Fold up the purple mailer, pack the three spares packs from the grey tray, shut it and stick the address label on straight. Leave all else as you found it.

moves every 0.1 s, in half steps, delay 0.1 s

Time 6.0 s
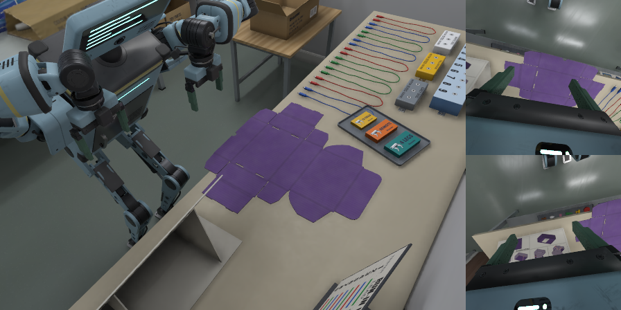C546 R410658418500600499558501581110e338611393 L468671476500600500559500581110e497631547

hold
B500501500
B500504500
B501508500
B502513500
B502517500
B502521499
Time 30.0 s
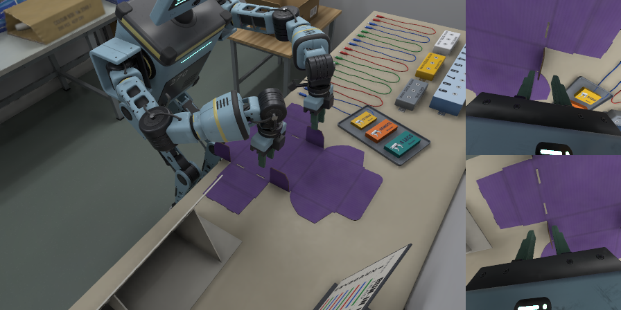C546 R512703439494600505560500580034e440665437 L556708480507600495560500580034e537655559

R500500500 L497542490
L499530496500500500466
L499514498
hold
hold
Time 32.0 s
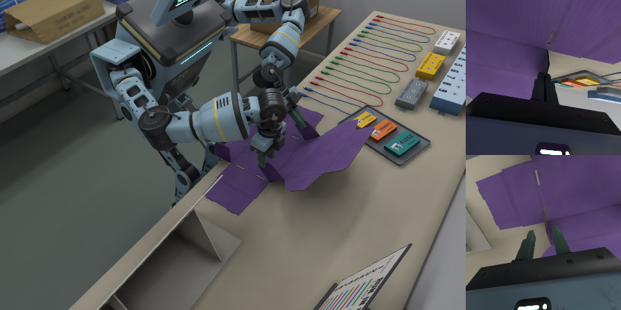C546 R512703439494600505560500580034e440664437 L546712484558569457560500580002e546649575

hold
R500502500
R506520498
R513542497500498500500
R513554500
R508552503
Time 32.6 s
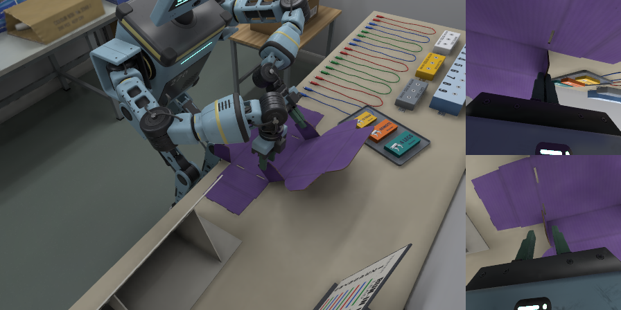C546 R513707439494600505560500580034e441666438 L546712484558569457560500580002e546649575

R504544505
R503534503500500500466
R501520502
hold
hold
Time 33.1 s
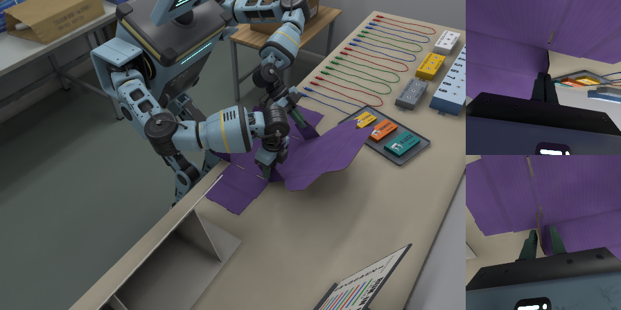C546 R514717440493600505560500580018e441671438 L546712484558569457560500580002e546649575

hold
hold
L500500500499500498532
hold
hold
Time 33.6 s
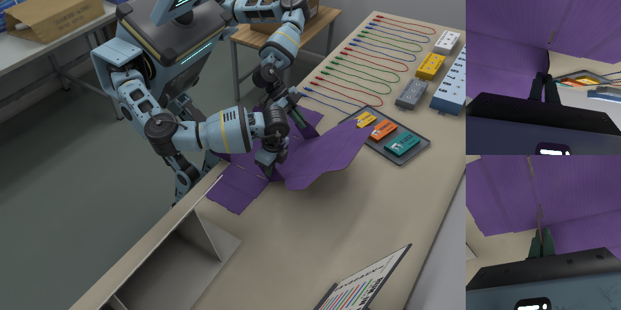C546 R514717440493600505560500580002e441671438 L546712485559568457560499580015e546649574

hold
L500498500
L485482510497500497500
L465458527492500491500
L440448546490500488500e496462514
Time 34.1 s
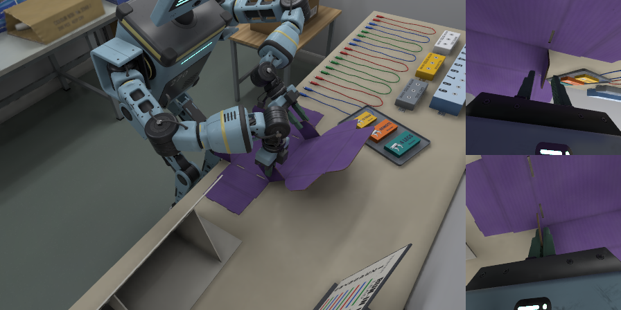C546 R514717440493600505560500580002e442671438 L544710486560567456560500580034e546648575

L420452561490500488500e490458506
L410476567492500488500e487474490
L405502568492498488500e484496469
L423522555491498487500e484510456
L447532537491500487500e480520452
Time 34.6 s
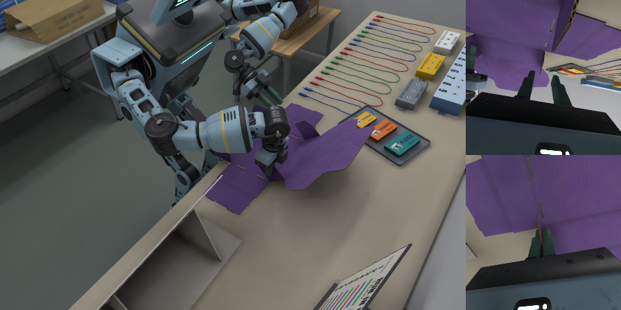C546 R514717440493600505560500580002e442671438 L522703503567555450560500580034e543641574

L472524519493500492500
L489510509
hold
hold
hold
hold
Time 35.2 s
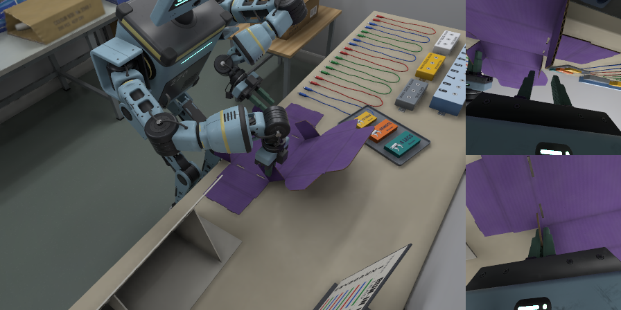C546 R514717440493600505560500580002e442671438 L518707507569550448560500580034e541644568

L485524507
L472546516
L466552519e482540460
L469544516
L475534511
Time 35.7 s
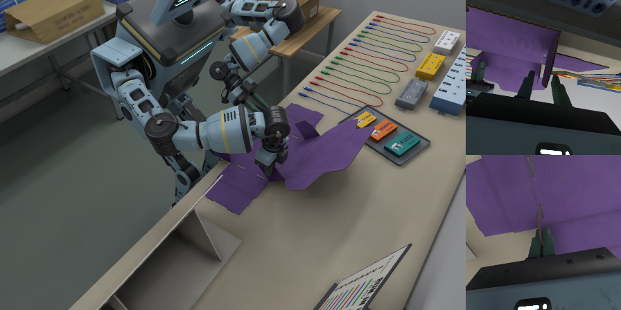C546 R514717440493600505560500580002e442671438 L512716510569550448560500580034e539650563

L481526508500500500466
L490514503
hold
hold
hold
